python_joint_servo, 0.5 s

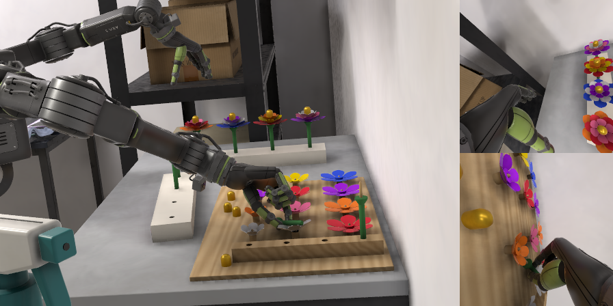R joints 69 93 -100 109 8 -57 60, 396 -621 32, 1 -67 -74, 96 -19 18, 1, tips 15 34 125, 16 56 126, 6 43 74, -10 40 66, -21 39 59. L joints 98 12 -81 64 -117 80 -128, 646 37 236, 0 0 -100, -100 0 0, 96, tips 15 12 123, 21 -106 124, 4 -106 125, -13 -107 122, -28 -104 102. Torso joints 379. Base. Camera -398 -1589 482, 56 79 -24, 80 -59 -10
right.servo_j([1.213, 1.632, -1.741, 1.896, 0.139, -0.987, 1.044])
right.gripper.move(0.001)
right.move_thumb(0.015, 0.034, 0.125)
right.move_index(0.016, 0.056, 0.126)
right.move_middle(0.006, 0.043, 0.074)
right.move_ring(-0.010, 0.040, 0.066)
right.move_little(-0.021, 0.039, 0.059)
left.servo_j([1.712, 0.216, -1.411, 1.116, -2.035, 1.396, -2.239])
left.gripper.move(0.096)
left.move_thumb(0.015, 0.012, 0.123)
left.move_index(0.021, -0.106, 0.124)
left.move_middle(0.004, -0.106, 0.125)
left.move_ring(-0.013, -0.107, 0.122)
left.move_little(-0.028, -0.104, 0.102)
torso.move(0.379)
base.move(0.000, 0.000, 0.000)

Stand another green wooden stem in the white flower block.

right.servo_j([1.237, 1.667, -1.691, 1.929, 0.204, -0.996, 0.958])
right.gripper.move(0.000)
right.move_thumb(0.016, 0.041, 0.122)
right.move_index(0.017, 0.050, 0.124)
right.move_middle(0.006, 0.043, 0.069)
right.move_ring(-0.010, 0.040, 0.061)
right.move_little(-0.021, 0.039, 0.055)
